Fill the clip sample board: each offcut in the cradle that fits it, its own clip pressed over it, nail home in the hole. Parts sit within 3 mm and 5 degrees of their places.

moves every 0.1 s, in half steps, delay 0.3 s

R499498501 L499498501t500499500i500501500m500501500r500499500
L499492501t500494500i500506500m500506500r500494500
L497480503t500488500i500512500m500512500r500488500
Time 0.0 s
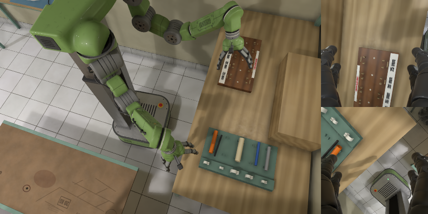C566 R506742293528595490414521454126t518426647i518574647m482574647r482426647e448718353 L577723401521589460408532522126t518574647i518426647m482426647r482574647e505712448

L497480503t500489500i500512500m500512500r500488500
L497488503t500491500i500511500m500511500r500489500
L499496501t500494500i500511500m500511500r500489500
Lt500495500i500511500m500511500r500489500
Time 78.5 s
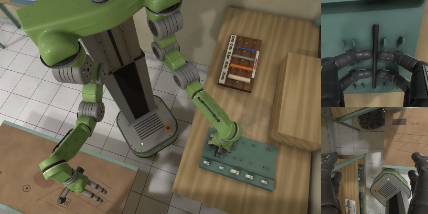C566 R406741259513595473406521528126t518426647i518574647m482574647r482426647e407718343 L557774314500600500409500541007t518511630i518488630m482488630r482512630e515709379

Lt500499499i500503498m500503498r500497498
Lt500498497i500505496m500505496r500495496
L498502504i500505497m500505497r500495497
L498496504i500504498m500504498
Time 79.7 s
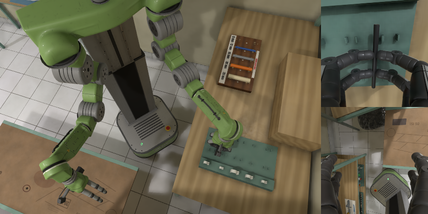C566 R406741259513595473406521528126t518426647i518574647m482574647r482426647e407718343 L556769314500600500409500541003t518510630i518491630m482491630r482509630e515707379

hold
L500470503
L507446507500498500500
L538448528500488500500
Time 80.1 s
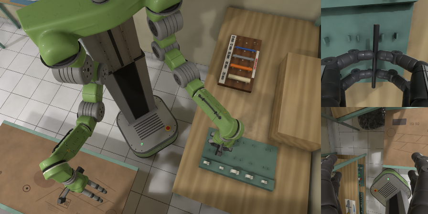C566 R406741259513595473406521528126t518426647i518574647m482574647r482426647e407718343 L557767314500600500409500541003t518510630i518491630m482491630r482509630e515705379

L571468548500476500500
L593480563500470500500
L598486567500468500500e541494514
L595490573500468500500e541498516
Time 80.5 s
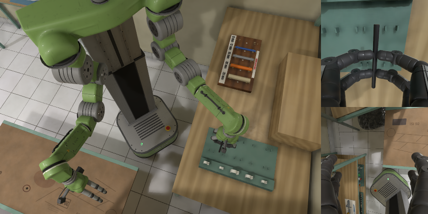C566 R405741259513595473406521528126t518426647i518574647m482574647r482426647e407718343 L561759317500600500407500536003t518510630i518491630m482491630r482509630e516702380

L590492577500468500500e539496518
L587490580501470499500e539492521
L582492585501470499500e538492522
L577492589501470499500e535494525
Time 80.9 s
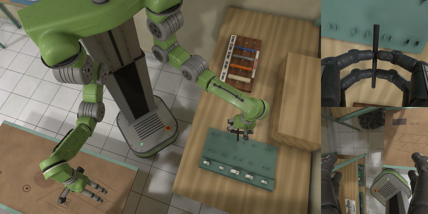C566 R406741259513595473406521528126t518426647i518574647m482574647r482426647e407718343 L581756331499600500401499514003t518510630i518491630m482491630r482509630e524700383

L573494591500468497500e533494529
L569496595500468497500e532496530
L564496599501470499500e530496532
L557496603501470499500e530496535
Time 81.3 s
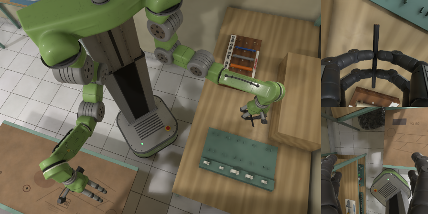C566 R406741259513595473406521528126t518426647i518574647m482574647r482426647e407718343 L598754348499600500400499492003t518510630i518491630m482491630r482509630e532699388

L553494604501470499500e529496536
L547496607500470500500e526496539
Re501498499 L544498610500470500500e526498539
L539500613501470499500
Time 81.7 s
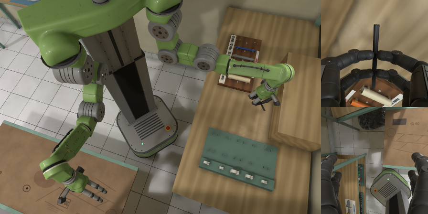C566 R406741259513595473406521528126t518426647i518574647m482574647r482426647e407718343 L611754369500600500404500470003t518510630i518491630m482491630r482509630e539697394

L531498614501472499500
L526500614501472499500
L522500615501470499500
L514502616501470499500
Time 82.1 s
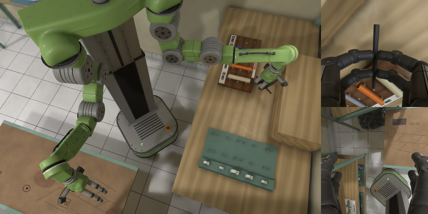C566 R406741259513595473406521528126t518426647i518574647m482574647r482426647e407718343 L621754391499600500413499451003t518510630i518491630m482491630r482509630e544697403

L510500618501472499500
L503504619501472499500
L500502619501472499500
L492506619501472499500
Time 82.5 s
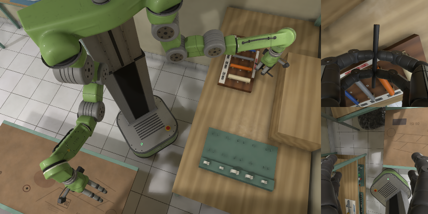C566 R406741259513595473406521528126t518426647i518574647m482574647r482426647e407718343 L625755415499600500425499434003t518510630i518491630m482491630r482509630e548695412

L488504617501472499500
L480506616501472499500
L479506617501472499500
L475508615501472499500
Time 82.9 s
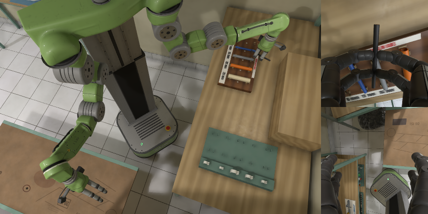C566 R406741259513595473406521528126t518426647i518574647m482574647r482426647e407718343 L625756440500600500440499420003t518510630i518491630m482491630r482509630e550694422

L474508611501472499500
L474506591501478499500
L480504569500484500500
L488500537
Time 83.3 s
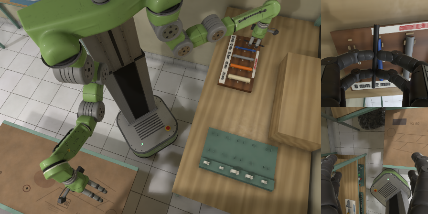C566 R406741259513595473406521528126t518426647i518574647m482574647r482426647e407718343 L621758464500600500457500410003t518510630i518491630m482491630r482509630e550694433

L495498513503496500500
hold
hold
hold
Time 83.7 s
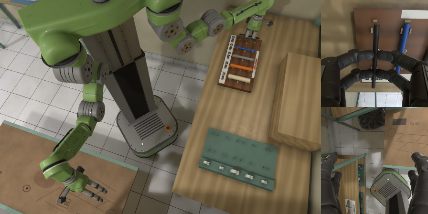C566 R406741259513595473406521528126t518426647i518574647m482574647r482426647e407718343 L618759476500600499466499406003t518510630i518491630m482491630r482509630e550693440

hold
L496498501
hold
L496498498
hold
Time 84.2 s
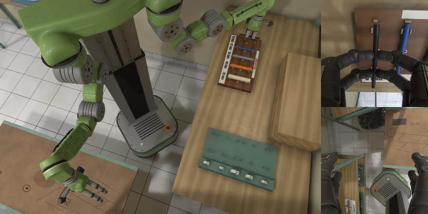C566 R406741259513595473406521528126t518426647i518574647m482574647r482426647e407718343 L618759475500600501467500406003t518510630i518491630m482491630r482509630e549693440

hold
hold
Re503490506 L499516501
L499536501499498499500
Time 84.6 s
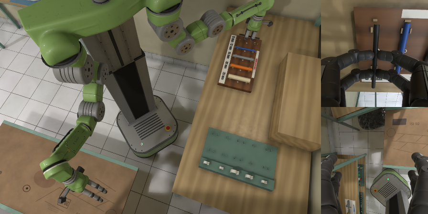C566 R406741259513595473406521528126t518426647i518574647m482574647r482426647e407718343 L618759475500600501467500406003t518510630i518491630m482491630r482509630e549693440

L499546501499496499500i500503499
L497544500
L499532499m500505497
L497520500t500499499
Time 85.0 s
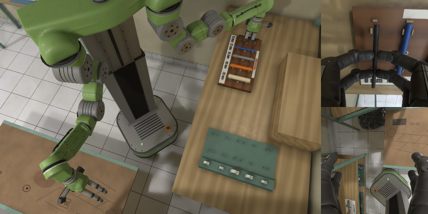C566 R406741259513595473406521528126t518426647i518574647m482574647r482426647e407716344 L618762475500600500467500406002t518510630i518491630m482491630r482509630e550694440

L497510500
Lm500504498
hold
hold
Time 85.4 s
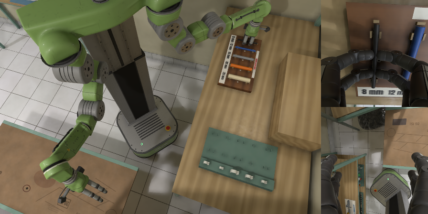C566 R406741259513595473406521528126t518426647i518574647m482574647r482426647e407717344 L618770475500600500469500405002t518510630i518491630m482491630r482509630e550697440

L497498500t500499500i500502499m500502499r500498499
Lt500500501i500501500m500501500r500499500
Lt500501500i500499500m500499500r500501500
Lt500502500i500498500m500498500r500502500
Lt500503500i500497500m500497500r500503500
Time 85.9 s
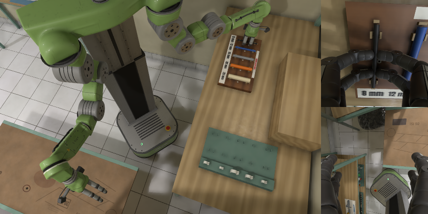C566 R406741259513595473406521528126t518426647i518574647m482574647r482426647e407717344 L618771475500600500469500405002t518510629i518491630m482491630r482509630e550697440

Lt500503500i500497500m500497500r500503500
Lt500504500i500494500m500495500r500505500
hold
hold
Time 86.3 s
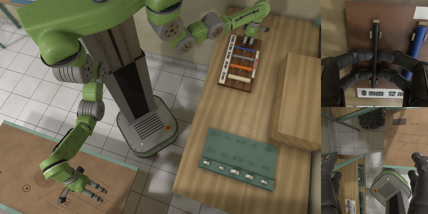C566 R406741259513595473406521528126t518426647i518574647m482574647r482426647e407717344 L618771475500600500469500405006t518512630i518490630m482489630r482511630e550697440

hold
hold
hold
L497478500t500501501m500499501
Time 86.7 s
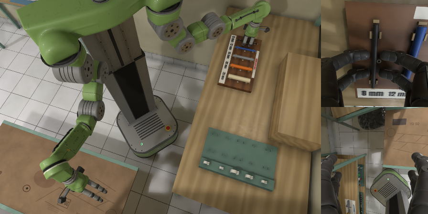C566 R406741259513595473406521528126t518426647i518574647m482574647r482426647e407717344 L618771475500600500469500405015t518516630i518485630m482485630r482515630e550697440

L497454500
L499434501
L497428500
L499434501
L497450500
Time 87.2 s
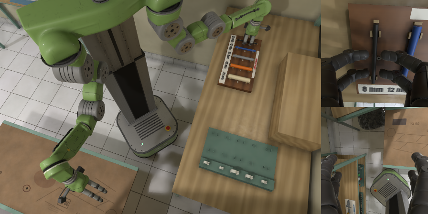C566 R406741259513595473406521528126t518426647i518574647m482574647r482426647e407717344 L618766475500600500469500405017t518517631i518484630m482484631r482516630e549695440

L499472501
hold
L497498500
hold
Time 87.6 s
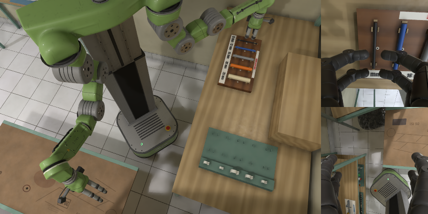C566 R406741259513595473406521528126t518426647i518574647m482574647r482426647e407717344 L618754475500600500469500405017t518517631i518484630m482483631r482516630e549690440

Li500500501r500501501
Lt500506506i500493507m500494506r500507507
Lt500524515i500476516m500476515r500524516
Lt500541517i500456517m500456517r500544517
Lt500547510i500451509m500450509r500549509
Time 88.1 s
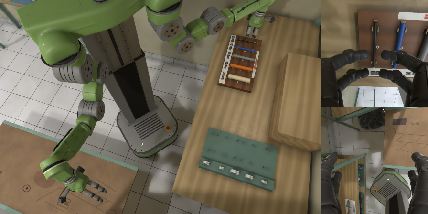C566 R406741259513595473406521528126t518426647i518574647m482574647r482426647e407717344 L618753475500600500469500405017t518517631i518484630m482483631r482516630e549689440

Lt500534501i500465501r500535501
Lt500518497i500482497r500518497
hold
hold
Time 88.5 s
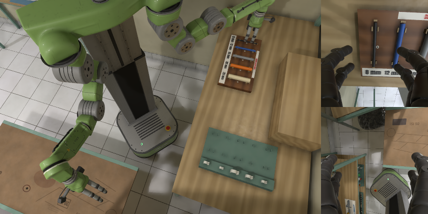C566 R406741259513595473406521528126t518426647i518574647m482574647r482426647e407717344 L618753475500600500469500405095t518556649i518444649m482444649r482556649e549689440

Lt500501500m500499500
Lt500498500i500501500m500501500r500498500
L502496482t500489500i500507500m500507500r500493500e496510490
Re500500500 L505494456499500496500t500487500i500512500m500512500r500487500e492526477
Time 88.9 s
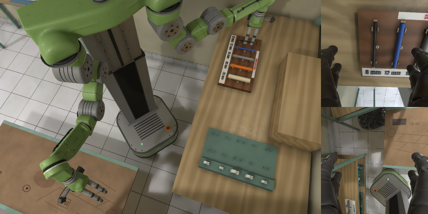C566 R406741259513595473406521528126t518426647i518574647m482574647r482426647e407717344 L618753475500600500469500405126t518573646i518427647m482427647r482573646e549689440

L509492425499500493500t500489500i500511500m500511500r500488500
L512488403497500491500t500493500i500511500m500511500r500488500
L512488391496500490500t500495500i500511500m500511500r500488500
L514488390496500490500t500495500i500511500m500511500r500488500
